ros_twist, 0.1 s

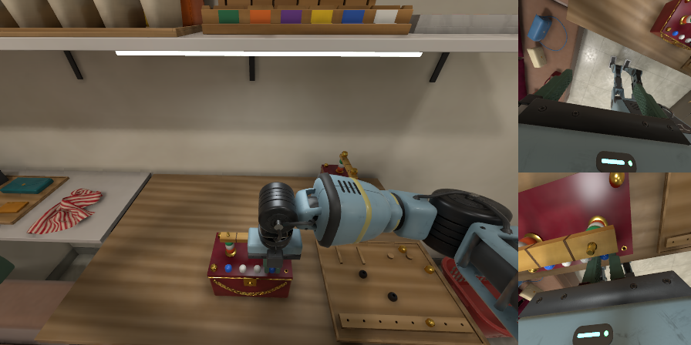R 406 -73 921, -1 1 -100, -15 -99 -1, 16. L 289 301 1205, 0 0 -100, 0 -100 0, 110. Base. Head -7 37. Camera 153 -10 1409, 79 -10 -60, -12 -99 0

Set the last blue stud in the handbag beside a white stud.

right_twist: {linear: {x: 0.000, y: 0.000, z: 0.000}, angular: {x: 0.00, y: 0.00, z: 0.00}}
right_gripper: {position: 0.031}
left_twist: {linear: {x: 0.000, y: 0.000, z: 0.000}, angular: {x: 0.00, y: 0.00, z: 0.00}}
left_gripper: {position: 0.110}
cmd_vel: {linear: {x: 0.000, y: 0.000}, angular: {z: 0.00}}
head: {pan: 0.00, tilt: 0.00}
